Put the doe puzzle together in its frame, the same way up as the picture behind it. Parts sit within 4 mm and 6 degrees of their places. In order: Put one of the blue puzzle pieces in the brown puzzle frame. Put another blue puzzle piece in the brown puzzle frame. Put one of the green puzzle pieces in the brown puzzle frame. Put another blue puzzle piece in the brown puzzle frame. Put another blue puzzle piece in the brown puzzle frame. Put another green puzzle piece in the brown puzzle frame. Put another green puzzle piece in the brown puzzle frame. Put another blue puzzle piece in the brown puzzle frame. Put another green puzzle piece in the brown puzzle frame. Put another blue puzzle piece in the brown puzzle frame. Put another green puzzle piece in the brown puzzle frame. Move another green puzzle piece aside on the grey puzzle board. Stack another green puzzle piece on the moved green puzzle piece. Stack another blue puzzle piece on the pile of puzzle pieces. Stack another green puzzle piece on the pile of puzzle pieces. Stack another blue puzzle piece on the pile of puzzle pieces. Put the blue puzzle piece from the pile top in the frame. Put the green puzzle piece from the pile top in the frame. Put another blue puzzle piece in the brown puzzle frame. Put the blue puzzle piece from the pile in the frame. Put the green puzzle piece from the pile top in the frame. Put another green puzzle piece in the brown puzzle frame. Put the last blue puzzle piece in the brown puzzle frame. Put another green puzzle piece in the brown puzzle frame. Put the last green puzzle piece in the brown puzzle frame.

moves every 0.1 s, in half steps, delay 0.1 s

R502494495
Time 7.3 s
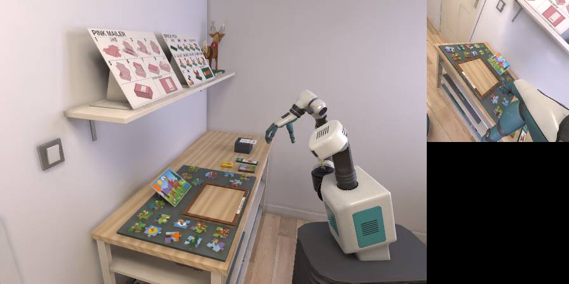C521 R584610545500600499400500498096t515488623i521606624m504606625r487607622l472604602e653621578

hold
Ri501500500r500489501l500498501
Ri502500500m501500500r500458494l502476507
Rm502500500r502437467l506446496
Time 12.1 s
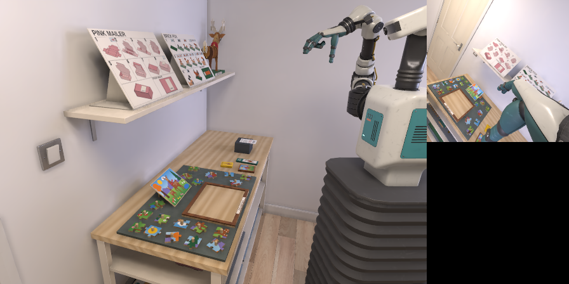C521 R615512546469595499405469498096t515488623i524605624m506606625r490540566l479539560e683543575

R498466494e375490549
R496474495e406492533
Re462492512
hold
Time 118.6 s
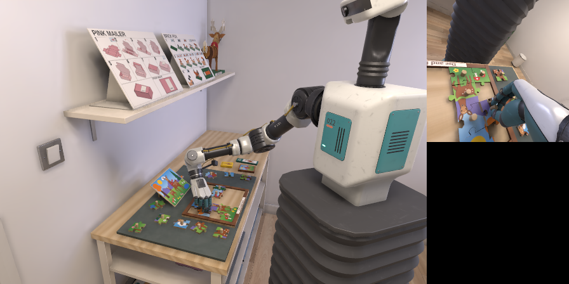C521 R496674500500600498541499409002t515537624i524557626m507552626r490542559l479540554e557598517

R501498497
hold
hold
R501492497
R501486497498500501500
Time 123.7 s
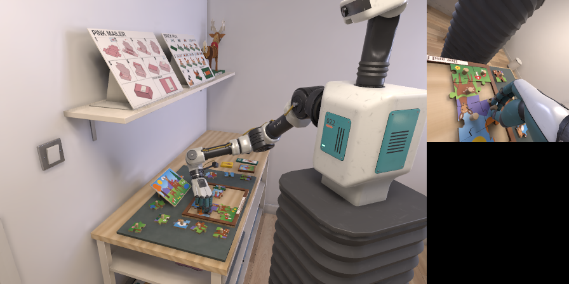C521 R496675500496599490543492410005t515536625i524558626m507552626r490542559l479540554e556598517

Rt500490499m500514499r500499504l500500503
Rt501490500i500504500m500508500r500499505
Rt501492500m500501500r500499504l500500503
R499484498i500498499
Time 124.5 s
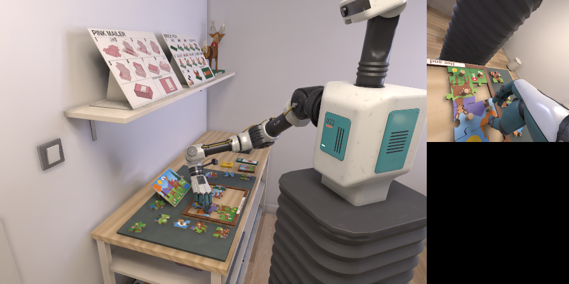C521 R494670499496599490541492409027t515523624i524564625m507565626r491540566l479540558e556595520

R412494465504588499500
R412496465503592497500
R415496466503594497500t499501500
R415498468503594497500
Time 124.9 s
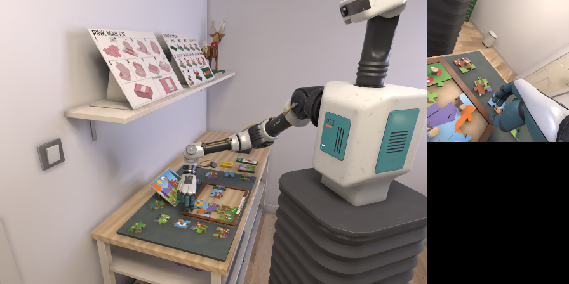C521 R478668494494600495488494401022t516528624i524564625m507565626r491541566l479539559e556595519

R417498467503590497500
R415496468502590495500
R415496468500590496500
R413498468500592496500
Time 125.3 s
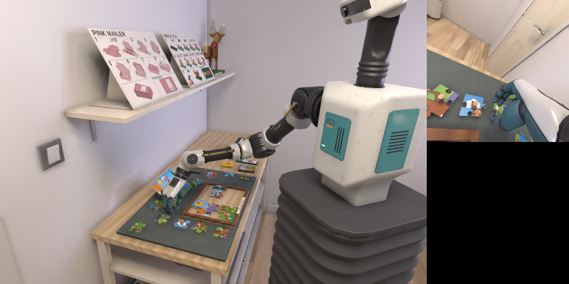C521 R464668489496600499438497421021t515529624i524564625m507565626r491541566l479539559e556604511

R412498469500594496500
R411498467501596497500
R411498467502596499500
R415498468502590499500
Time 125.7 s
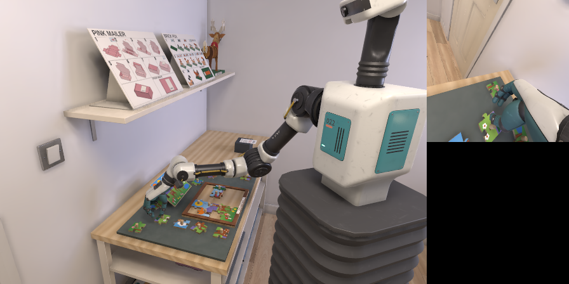C521 R444668482500600499402500480021t515529624i524564625m507565626r491541566l479539559e548614489

R420498470503580501500
R439506474503556501500
R463518482503528501500
R486522492
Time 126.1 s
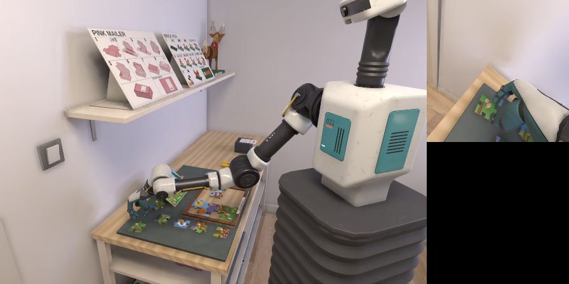C521 R429669477500600499405501533021t515529624i524564625m507565626r491541566l479539559e532611467

hold
hold
hold
hold
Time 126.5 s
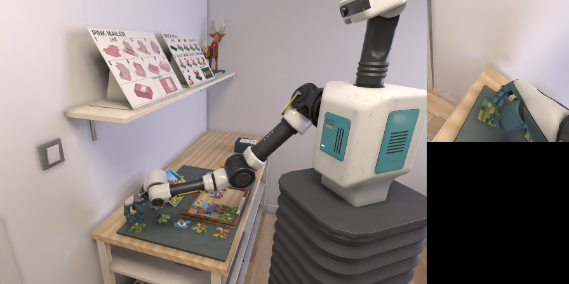C521 R427672476500600500407501536021t515529624i524564625m507565626r491541566l479539559e529609464

hold
R504506499t500505500i500496501m500494500
R504516500
R504518500t500505500i499495500m500494500
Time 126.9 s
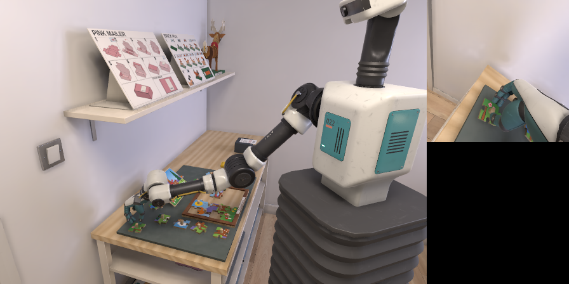C521 R427673476500600500407501536017t515531624i524563626m507562626r491541566l479539559e529609464

R504514500t500504500i499493500m500494500
R504508499t500504500i500493500m500494500
Rt500504500i500494500m500494500
R502498499t500501499i500497499m500498499
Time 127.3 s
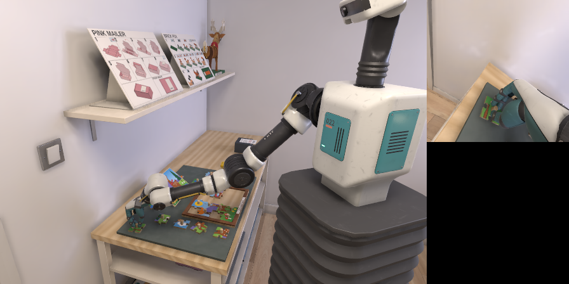C521 R427677476500600500407500536006t515535625i524556626m507556626r491541566l479539559e528608463

Rt501506498i499497498m499497498r499500499l500500499
Rt501507498r499500497l501500497
Rt501508498
Rt501506499r500500497
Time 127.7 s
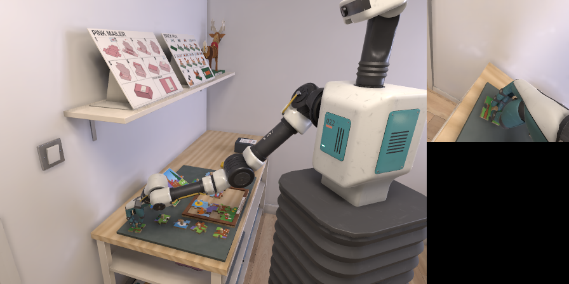C521 R427677476500600500407500536004t515536624i524555625m506555625r490540564l479539557e528608463

R502492499t500504499r500500497l500501498
R504474499r500501498
R508452499501498502500
R527444498501484502500
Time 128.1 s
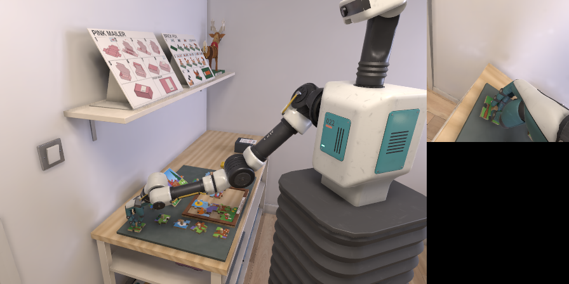C521 R427676476500600500407501536004t515536624i524555625m506555625r490541561l479540555e528608464

R548450497500466500500
R566462494499448498500
R576472493500426500500t501506498r500500499
R582484491500416500500i499496499
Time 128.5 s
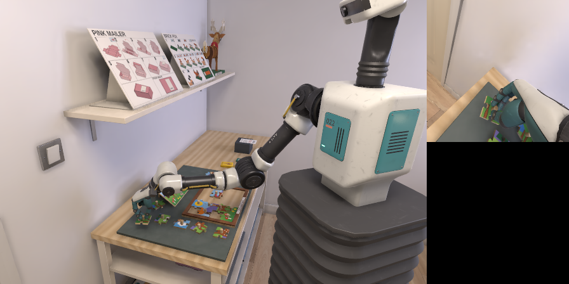C521 R436666476500600500401500511004t515536624i524555625m506555625r490541561l479540555e539615473

R578492492500416500500l500500499
R567492492499432498500r500501499
R551494494499458498500l500501499
R535496496497480499500
